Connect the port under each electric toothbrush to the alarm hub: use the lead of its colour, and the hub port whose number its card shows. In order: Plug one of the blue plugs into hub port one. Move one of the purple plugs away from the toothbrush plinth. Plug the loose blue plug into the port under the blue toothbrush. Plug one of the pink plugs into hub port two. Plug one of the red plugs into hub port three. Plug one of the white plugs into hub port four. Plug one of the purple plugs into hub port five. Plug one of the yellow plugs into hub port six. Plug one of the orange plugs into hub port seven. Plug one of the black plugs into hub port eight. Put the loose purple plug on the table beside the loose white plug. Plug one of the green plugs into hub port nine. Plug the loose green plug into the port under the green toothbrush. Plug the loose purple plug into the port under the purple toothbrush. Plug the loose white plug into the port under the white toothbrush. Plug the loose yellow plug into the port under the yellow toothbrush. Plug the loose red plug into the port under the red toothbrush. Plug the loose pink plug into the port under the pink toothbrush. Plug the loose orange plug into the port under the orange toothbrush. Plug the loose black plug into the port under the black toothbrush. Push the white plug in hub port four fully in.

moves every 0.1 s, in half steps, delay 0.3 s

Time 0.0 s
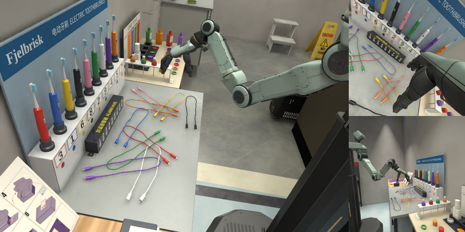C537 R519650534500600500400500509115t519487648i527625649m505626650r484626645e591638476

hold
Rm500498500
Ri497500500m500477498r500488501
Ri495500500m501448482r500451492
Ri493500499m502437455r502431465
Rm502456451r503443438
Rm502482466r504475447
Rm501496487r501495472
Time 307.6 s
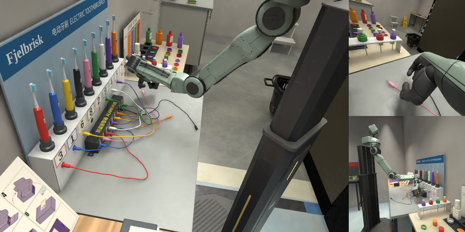C537 R482695568483593531587500549012t522535629i523578630m508552590r487549580e540636486

Re500522500
R500502500
Re500508500
hold
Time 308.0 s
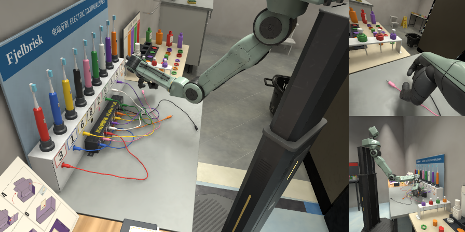C537 R482695568483593531587500549012t522535629i523578630m508552590r487549580e540645486

hold
hold
hold
R495504512
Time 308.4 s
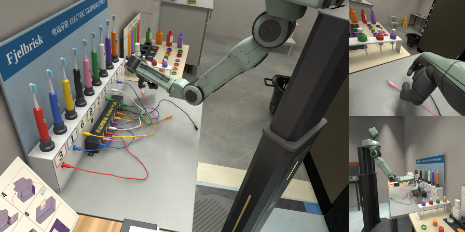C537 R482695568483593531587500549012t522535629i523578630m508552590r487549580e540646486

R487508524
R480512536500502502500
R475516541
R479524534500502500500
R489532521
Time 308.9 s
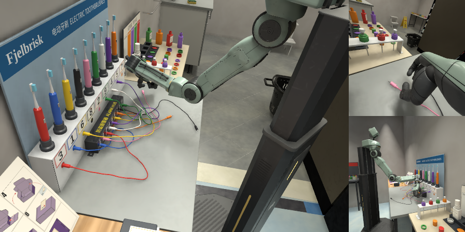C537 R480696570483593531587500548012t522535629i523578630m508552590r487549580e538644488

R496540509
R498542500
R500544498
R500542500
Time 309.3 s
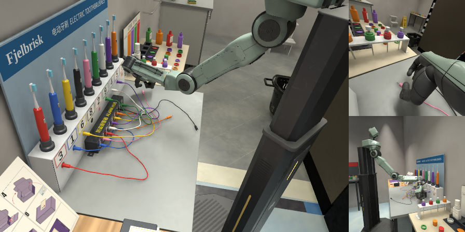C537 R476701578483593531588500547012t522535629i523578630m508552590r487549580e531637494

R500534500
R502524500
R500510500
hold
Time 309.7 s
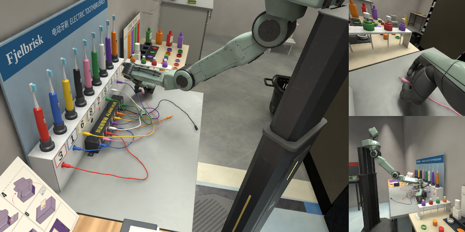C537 R476712578483593532588500547012t522535629i523578630m508552590r487549580e528634496

hold
Rt500501501i500499501
R502506500t500504501i500496501
Ri500495500
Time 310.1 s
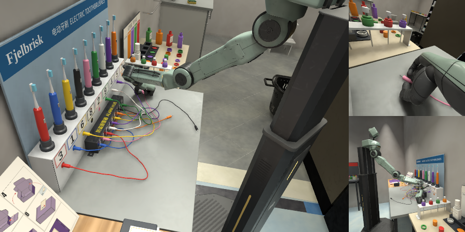C537 R476714578482593532588501547011t522535628i523578630m508552590r487549580e528633497

Ri501495500
Ri500495500
Rt499501500i500495500
Rt499502500i500495500
Rt499503500i500495500
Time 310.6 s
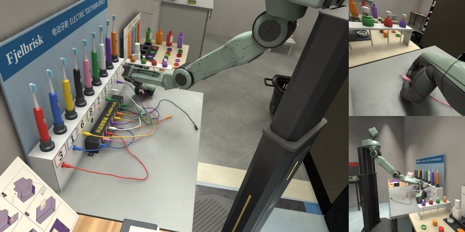C537 R476714578482593532588501547005t523539628i524573630m508552590r487549580e528633496

Rt499500499i500499499
Rt500504498i501496497m500500497r500500497
Rt501508496i502493495m500499496r500500496
Ri502492496
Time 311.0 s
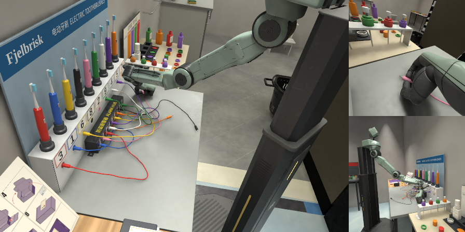C537 R476714578482593532588501547001t523540628i524568631m508552590r487549580e528633497

Rt501509497i501492496m500500496r500500497
Ri501492497m500500496r500500497
Rm500500496r500500497
Rt501509497m500500496r500501497
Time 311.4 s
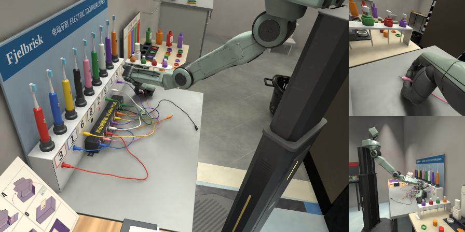C537 R476714578483593532588501547000t523541627i526567629m508552586r487549576e527633497

Ri501492496m500500496r500501497
hold
R502498500m500501497r500501497
R501490498
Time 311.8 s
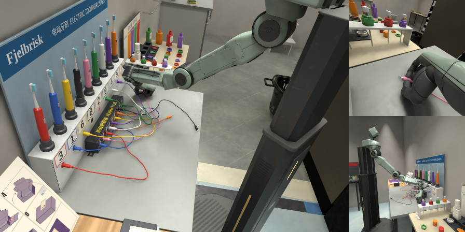C537 R476714578483593532588501547000t523541627i525567630m508552580r487549572e527633497

R500472492500498500500t501507498i501493497m500501498r500501498
R498456484500496502500t502504499i501496498m500502499r500501498
R496448474499494502500m500501499
R492442467497492503500
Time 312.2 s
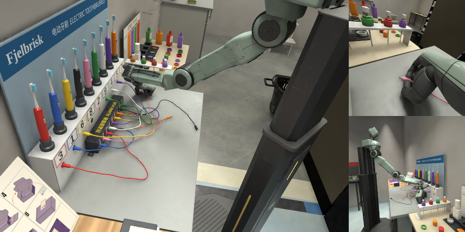C537 R476713578483593532588500547000t522542627i525567630m508553577r487550569e528634496

R489438462497490503500t501507497i501494496
R485430454497486503500t501508497i501493496
R483424445495484503500t501509496i501492496
R479432431495480503500
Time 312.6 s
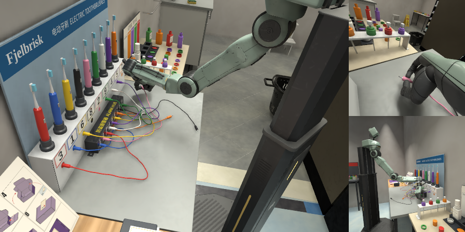C537 R475702572480593530586503551000t523541628i525567630m508554576r487551567e534641490

R474446420493476504500t502510496i502490495
R469466407491474504500
R467482397489470505500
R466494395489468505500
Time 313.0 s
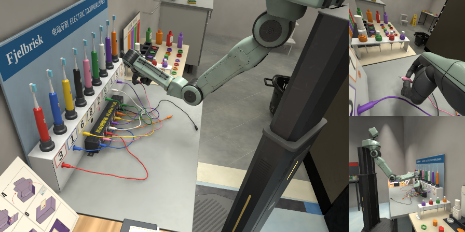C537 R471686560474593524579507561000t522542628i525567630m508554575r487551567e538646483

R464500393487468505500
R464502392486468503500
R464502393486468503500
R466508403488470503500
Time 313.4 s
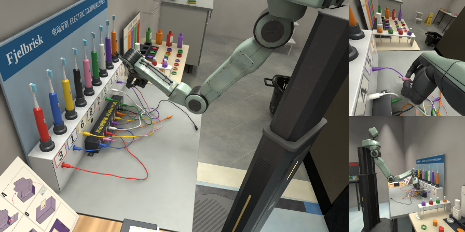C537 R463681538466594510563514576000t522542628i525566630m508554575r487551567e542650475

R469514413488472503500
R473522422488476501500
R478526433490478500500
R481526445492482500500t502508497i501492496
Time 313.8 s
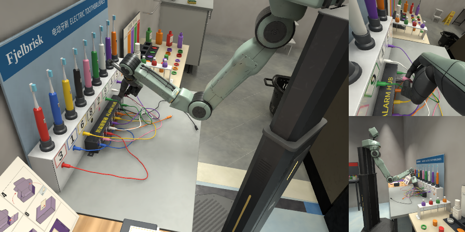C537 R456682514464593494544523587000t522542628i525566630m508554575r487551567e545652468

R485524454494486501500i501493497
R488516468496490501500t502504498i501496498
R493510479498494500500t502504499
hold
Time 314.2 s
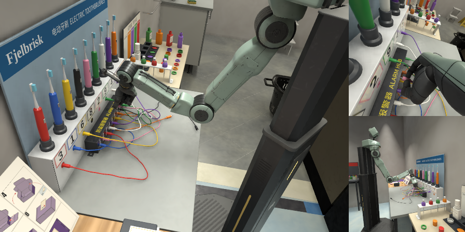C537 R450687498466592482529529591000t522542628i525567630m508554575r487551567e546653464

R500502498498498500500
hold
hold
hold
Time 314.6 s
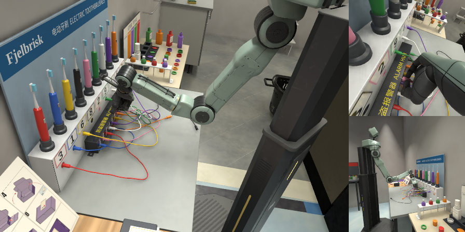C537 R449690493466592479524530592000t522541628i525567631m508554575r487551567e546654463

hold
R486500501501502504500
R474500502501504506500
R467500502504504507500
R467500502504504507500
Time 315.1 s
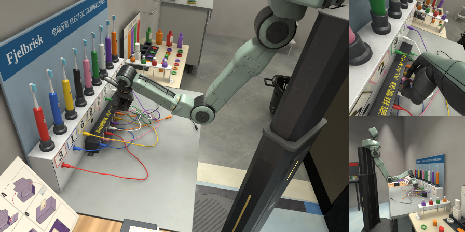C537 R449690493466591478523531592000t522541629i525567631m508554575r487551567e546654463

R475500500
R480498501
R484498502
R486500503
